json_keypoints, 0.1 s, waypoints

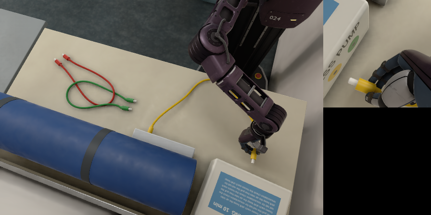R 583 -41 101, 41 55 -73, -19 -73 -66, 10, tips 12 28 104, 19 52 106, 5 50 105, -8 34 48, -18 34 44. Base. Camera 722 -300 898, -29 -10 -95, -17 98 -5
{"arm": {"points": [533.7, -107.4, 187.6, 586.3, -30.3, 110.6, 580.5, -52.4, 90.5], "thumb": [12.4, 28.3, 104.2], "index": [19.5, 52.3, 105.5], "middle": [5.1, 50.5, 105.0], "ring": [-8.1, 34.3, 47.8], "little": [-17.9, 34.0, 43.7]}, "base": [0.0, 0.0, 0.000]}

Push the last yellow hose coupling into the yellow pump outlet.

{"arm": {"points": [530.5, -96.2, 167.5, 593.6, -26.0, 92.7, 588.1, -39.0, 78.5], "thumb": [15.5, 50.2, 95.3], "index": [17.8, 40.1, 101.4], "middle": [4.6, 40.4, 100.3], "ring": [-8.2, 34.4, 47.6], "little": [-17.6, 34.0, 43.7]}, "base": [0.0, 0.2, 0.000]}
